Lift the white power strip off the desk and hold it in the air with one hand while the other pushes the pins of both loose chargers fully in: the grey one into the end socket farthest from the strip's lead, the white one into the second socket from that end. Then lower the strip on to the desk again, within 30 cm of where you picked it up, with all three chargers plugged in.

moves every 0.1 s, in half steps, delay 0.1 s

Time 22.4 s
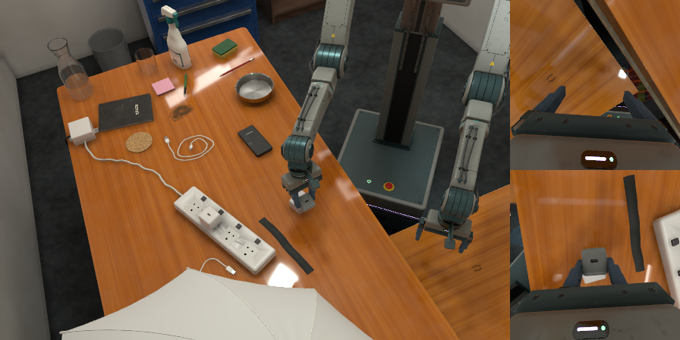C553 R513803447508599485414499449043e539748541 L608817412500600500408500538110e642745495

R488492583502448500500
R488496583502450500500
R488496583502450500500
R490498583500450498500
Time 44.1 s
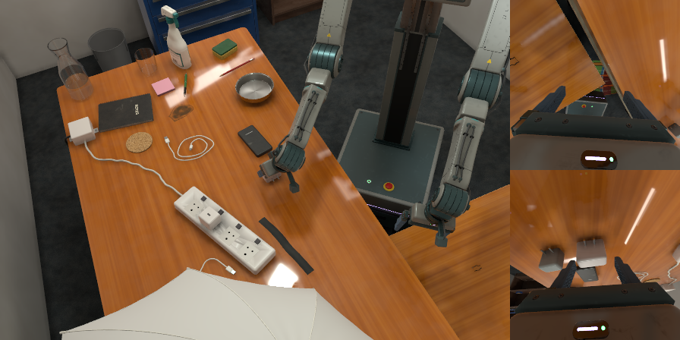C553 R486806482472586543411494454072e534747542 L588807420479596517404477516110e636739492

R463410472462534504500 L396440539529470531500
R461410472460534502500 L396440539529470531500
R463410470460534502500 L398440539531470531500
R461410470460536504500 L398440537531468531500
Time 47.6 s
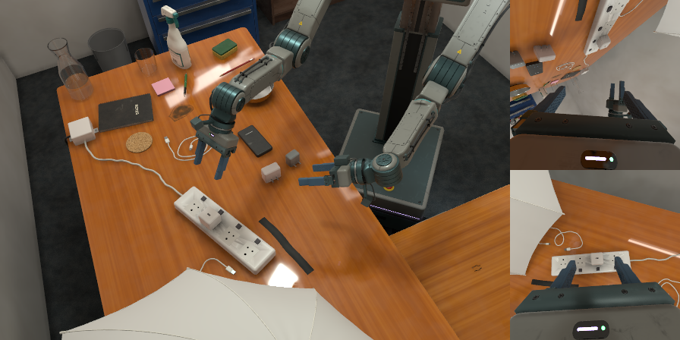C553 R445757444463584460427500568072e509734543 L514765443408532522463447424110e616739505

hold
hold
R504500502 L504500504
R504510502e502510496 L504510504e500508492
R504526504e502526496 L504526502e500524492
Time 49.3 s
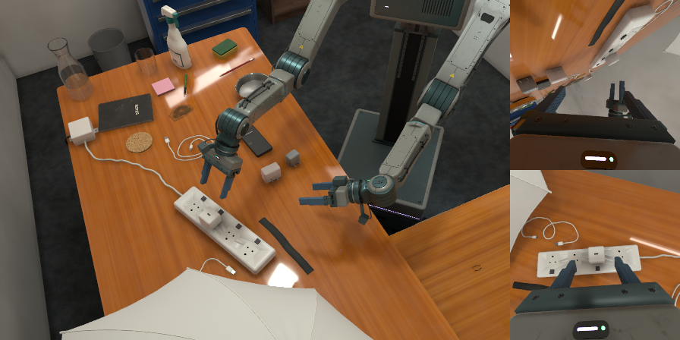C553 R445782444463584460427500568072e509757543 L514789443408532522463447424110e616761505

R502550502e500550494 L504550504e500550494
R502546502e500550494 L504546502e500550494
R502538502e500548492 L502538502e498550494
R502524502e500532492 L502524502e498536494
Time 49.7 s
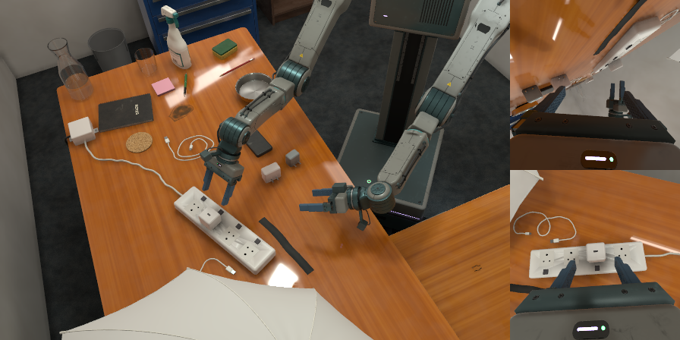C553 R445791444463584460427500568072e509766543 L514798443408532523463447424110e616770505

hold
hold
R504496502
hold
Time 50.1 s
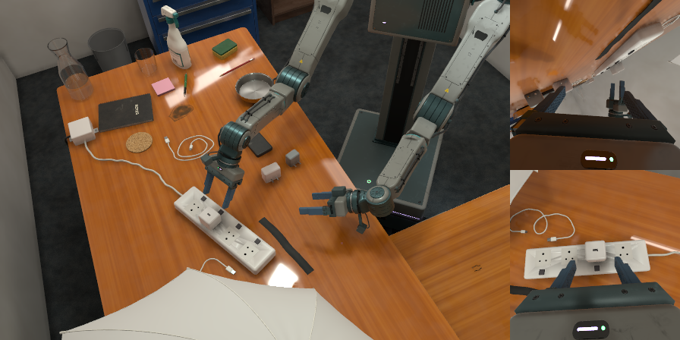C553 R445794444463584460427500568072e509770543 L514801443408532523463447424110e616775505

hold
hold
R496512496
R490526490
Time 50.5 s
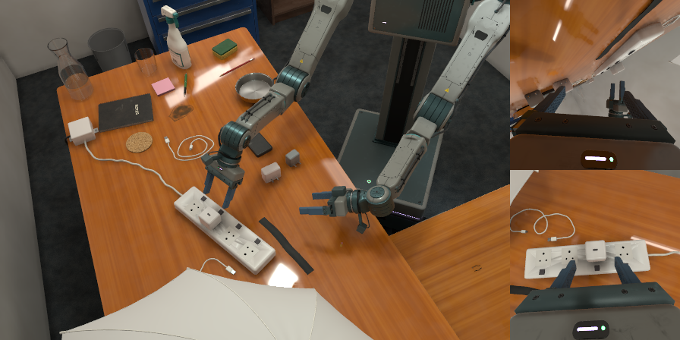C553 R445794444463584460427500568072e509770543 L514801443408532522463447424110e616775505

R481548481500502502500
R475562475
R475562473
R479552477
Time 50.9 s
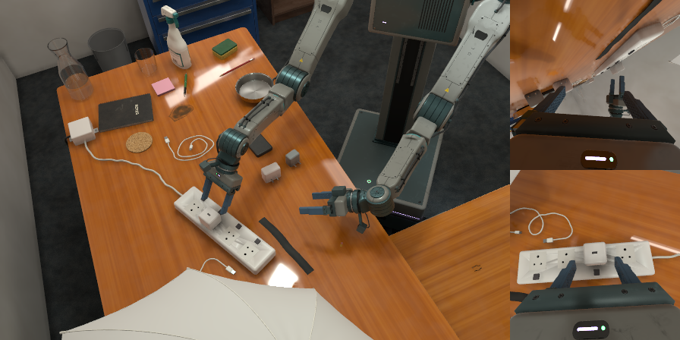C553 R443800442463584460427500568072e509768541 L514801443408532522463447424110e616775505

R483540483
R487528487
R494516492500500500500
hold
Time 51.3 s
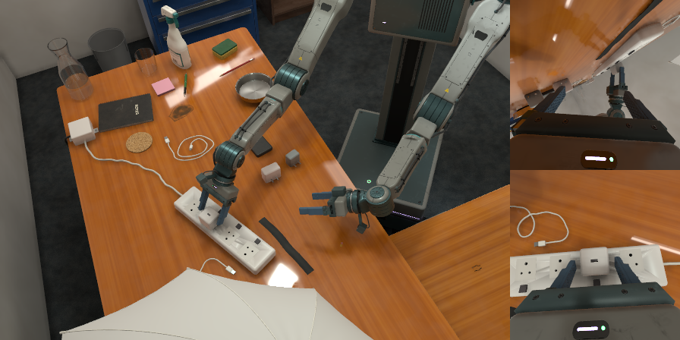C553 R439808438462584460427500568072e508763538 L514801443408532522463447424110e616775505

hold
R502498502500500500460
R502496502500500500460
R502496502500500500460
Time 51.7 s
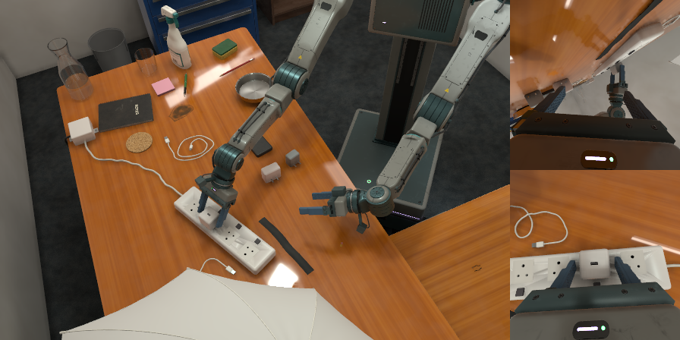C553 R439810438463584460427500568072e508761537 L514801443408532522463447424110e616775505

hold
hold
R504496504500500502460
R504496504500500502490
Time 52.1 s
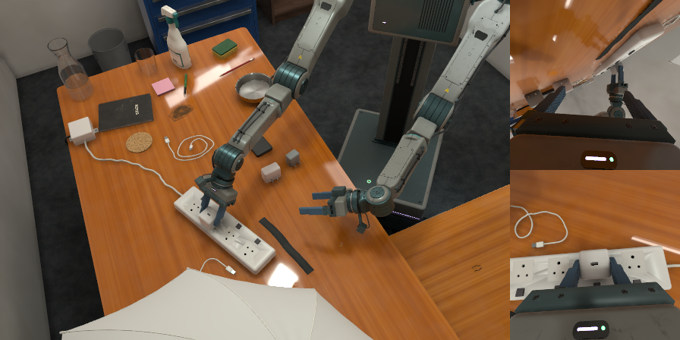C553 R438810437463584460427500568052e507761536 L514801443408532522463447424110e616775505

R504496504500500500490
R502496504500500500490
hold
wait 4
R507496518500504500500
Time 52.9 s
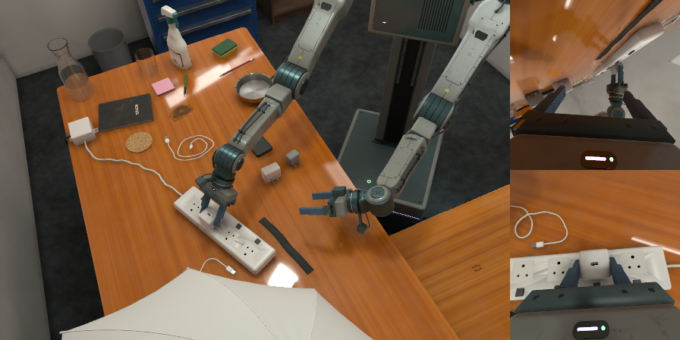C553 R439810437462584460427500568051e508761537 L514801443408532522463447424110e616775505

R510496532500508500500
R514496547500512500500
R515496555500516500500
R517496557500516500500
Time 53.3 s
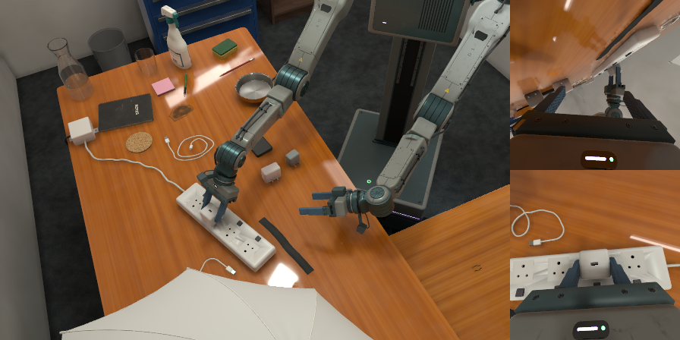C553 R440810442461584462430500571051e508766540 L514801443408532523463447424110e616775505

R517496557500518500500
R517496555500518500500
R515496555500518500500
R515496553502516500500
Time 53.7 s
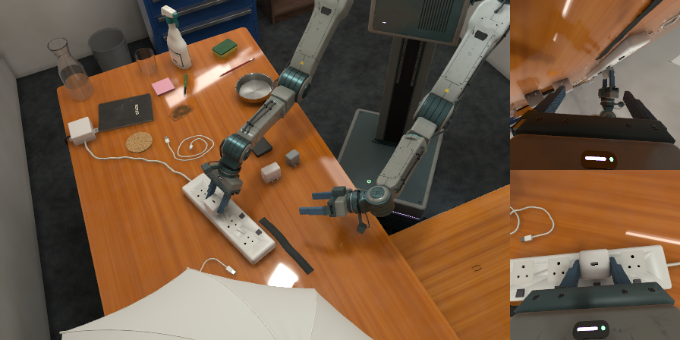C553 R442810450458584465437500577051e510775547 L514801443408532522463447424110e616775505

R514496549502514500500
R512496535
hold
hold
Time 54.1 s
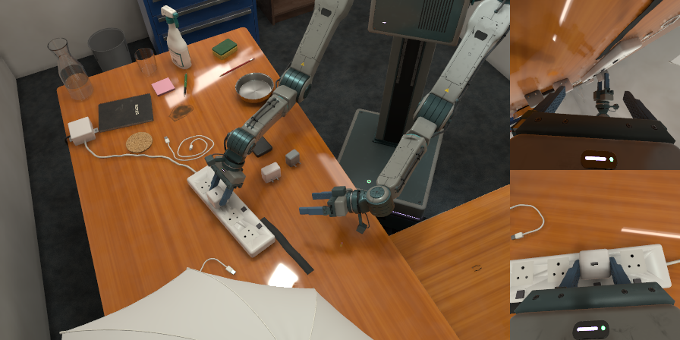C553 R443810457456584469442500581051e511781552 L514801443408532522463447424110e616775505

R502496504500502500500
hold
hold
R502496502500502500521
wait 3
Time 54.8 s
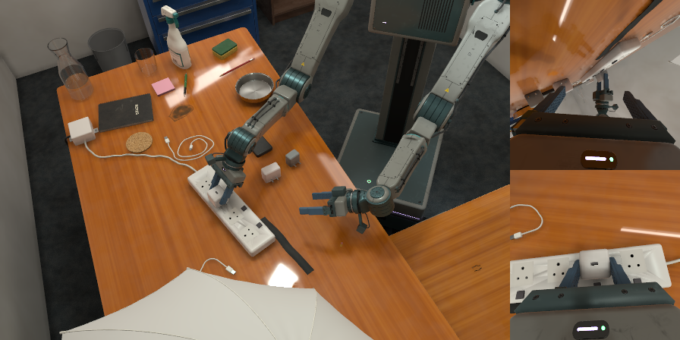C553 R443810458455584469442500582053e511781553 L514801443408532522463447424110e616775505

hold
hold
R504492502
R510478506
R517458511500498500537
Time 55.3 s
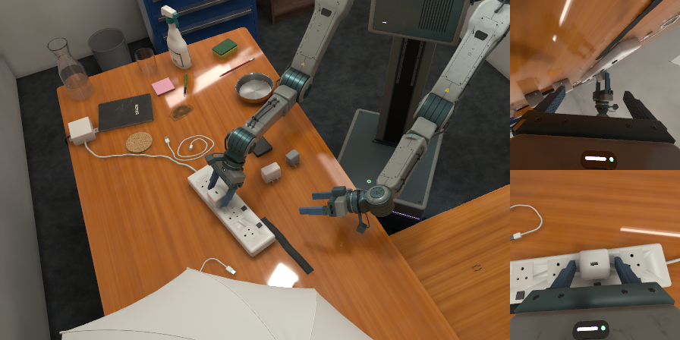C553 R443809458455584469443500582072e511781552 L514801443408532522463447424110e616775505

R523440515502490502500
R525432517504480502500
R521438515506466502500
R517450511508456500500
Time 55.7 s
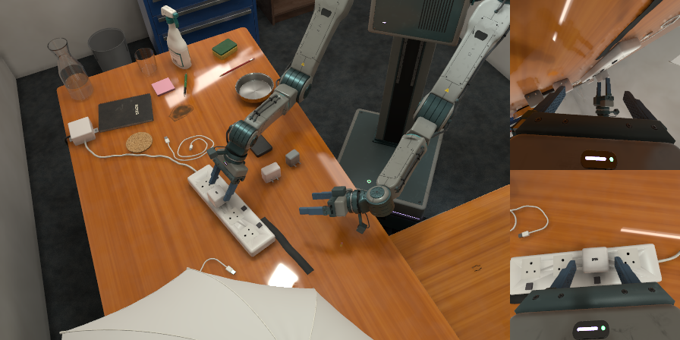C553 R446803459456584468440499580072e511782554 L514801443408532522463447424110e616775505

R510462508510450500500
R510466506510448500500
R510468506510448500500
R510468506510448500500
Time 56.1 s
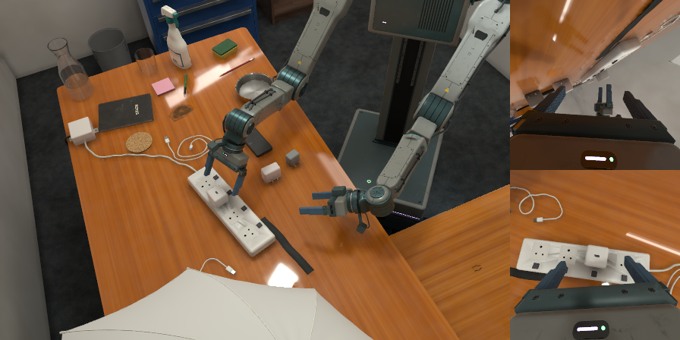C553 R448796461466586462420495560109e506781556 L514801443408532522463447424110e616775505

R510470506510448500500
R510474506508448500500
R508480504508448500500
R510488502510446500500
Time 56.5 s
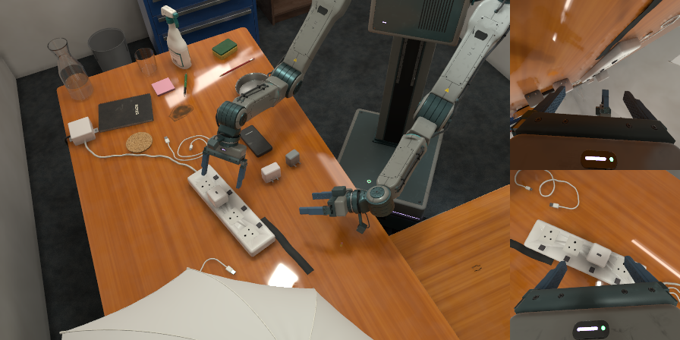C553 R449792461476588459408493538109e503779557 L514801443408532522463447424110e616775505

R508498500510446502500
R506508498510446502500
R506520494510448500500
R504528490508448500500
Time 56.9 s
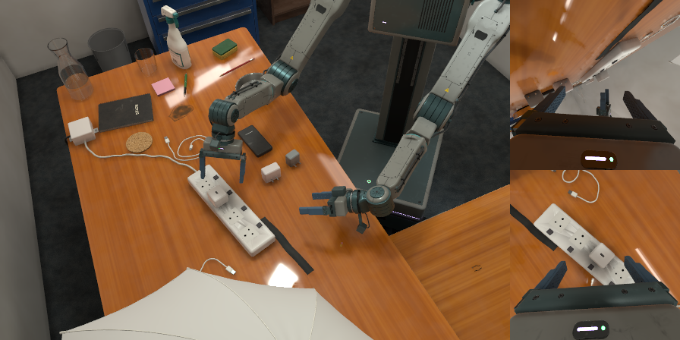C553 R450792461488590458401492510109e500775556 L514801443408532522463447424110e616775505

R504534490510448500500
R502536490508448502500
R502538490510448502500
R502538490508448502500
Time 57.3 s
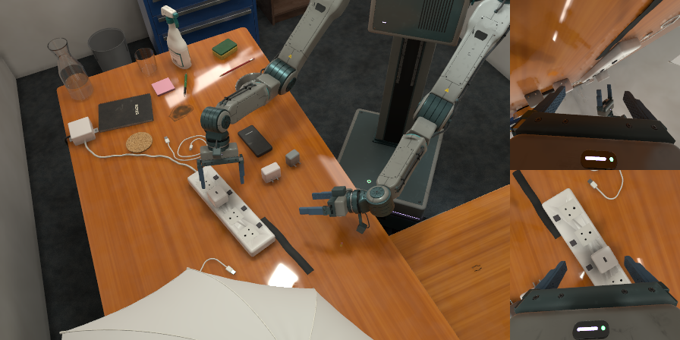C553 R450797459500592461402492482109e498771553 L514801443408532522463447424110e616775505

R502536490510448500500
R502534490508452500500
R502528492508460500500
R502522496506470502500
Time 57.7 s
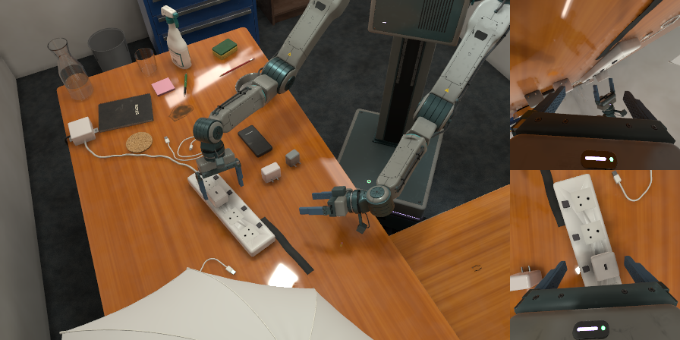C553 R450803458510594467411494455109e497765548 L514801443408532522463447424110e616775505

R502510500504480502500
hold
R502498502
hold
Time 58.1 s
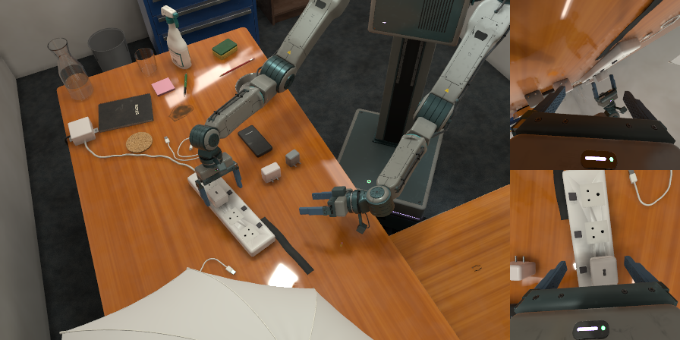C553 R450806457514595472418495443109e497760545 L514801443408532522463447424110e616775505

hold
hold
R508510498500498500500
R510524496
R514540491500496500500
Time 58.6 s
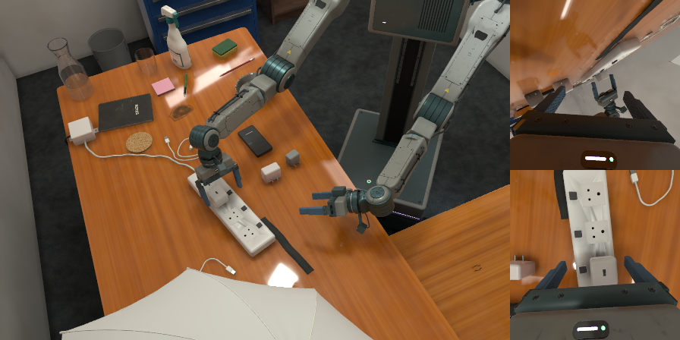C553 R450807457514595472418495442109e497760544 L514801443408532522463447424110e616775505

R514546489500496502500
R514544489
R514538489
R510532492498498500500
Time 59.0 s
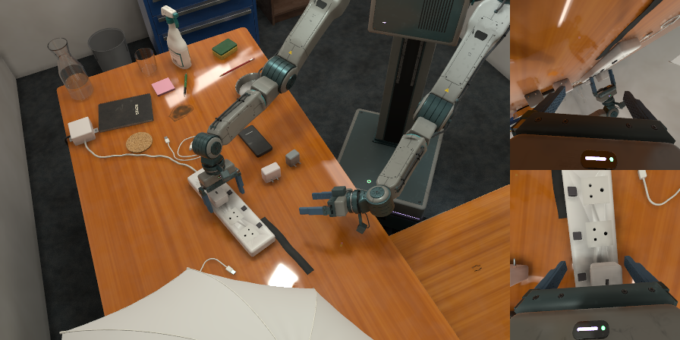C553 R451814455515595472420495441109e499759543 L514801443408532522463447424110e616775505

R510528494
hold
R506508500
hold
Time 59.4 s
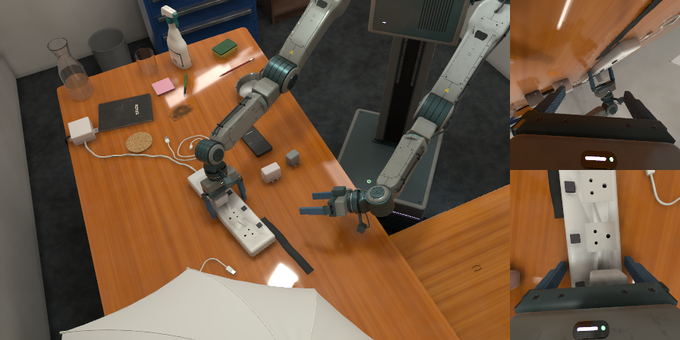C553 R452820453515595472420495440109e499758541 L514801443408532522463447424110e616775505

R504496502500500502460
R504496502500500502460
R504496502500500500460
hold
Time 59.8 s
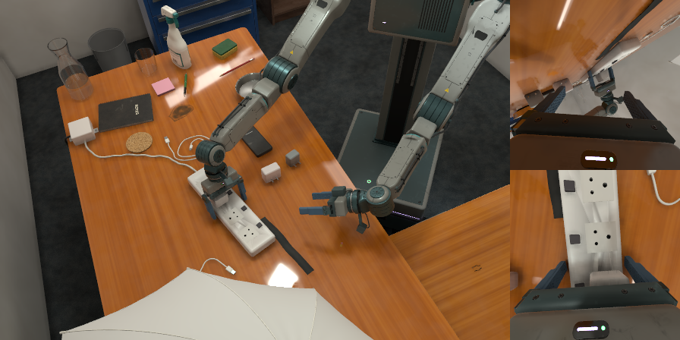C553 R452820453515595472420494440109e500758541 L514801443408532522463447424110e616775505

R502496504500500500460
R502496504500500500490
R502496504500500500490
R504496504500500500490
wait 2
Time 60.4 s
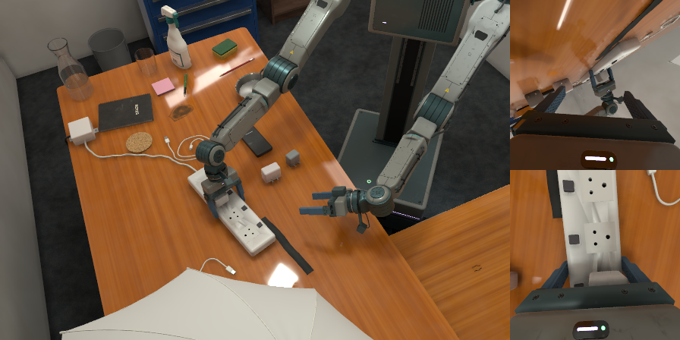C553 R452820453515595472420494440095e499758541 L514801443408532522463447424110e616775505

hold
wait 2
R504478504498500502500
R506458506496496502500
R510436508492492506500
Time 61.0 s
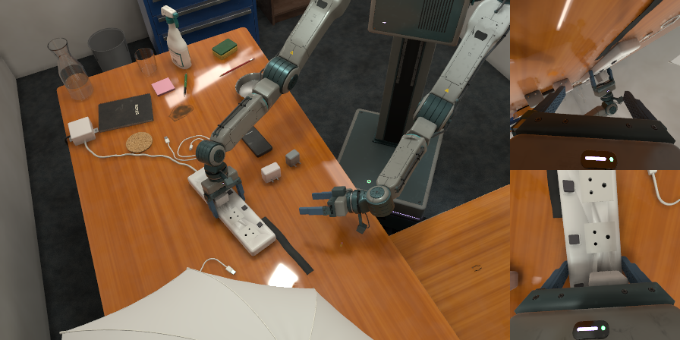C553 R453819453514595472421494439095e500760542 L514801443408532522463447424110e616775505

R519424513486488511500
R527430521481482517500
R533444526475476521500
R537458530471470523500
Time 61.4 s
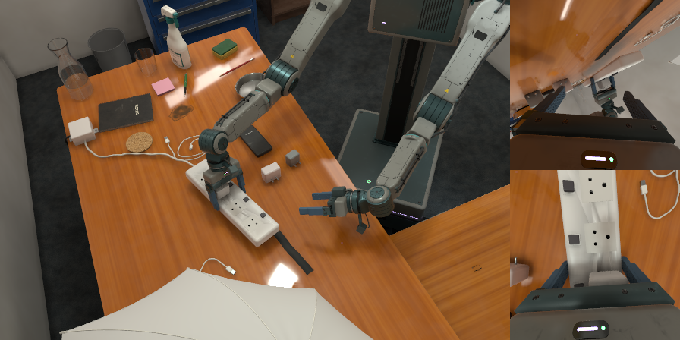C553 R455810455511593466426485435095e500766547 L514801443408532523463447424110e616775505

R541468530469468525500
R543474530467466526500
R543478530467468526500
R539482530467468526500
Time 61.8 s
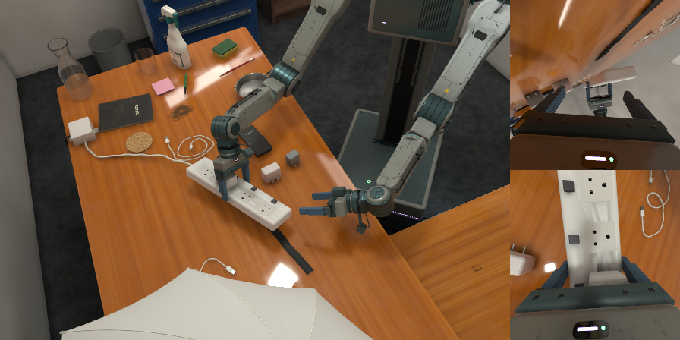C553 R460806459506588452441464427095e502779559 L514801443408532523463447424110e616775505

R539484528469470523500
R533486524475474521500
R527488521481480517500
hold
